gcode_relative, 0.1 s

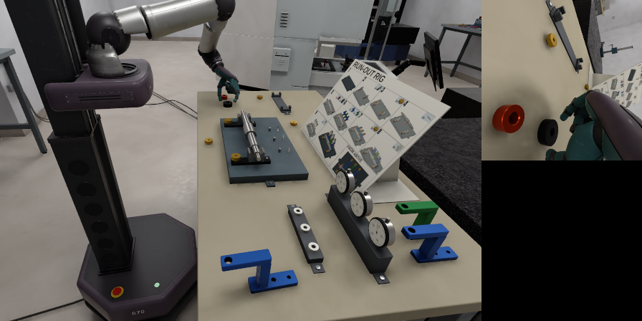R 446 235 892, -19 -52 -83, 94 -34 0, 31, tips 15 15 124, 15 79 125, 6 43 74, -10 40 66, -21 39 60. Base. Camera 232 -912 1331, 20 81 -55, 98 -22 4

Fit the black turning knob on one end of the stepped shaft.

G91 G1 X-0.1 Y-0.3 Z-1.0
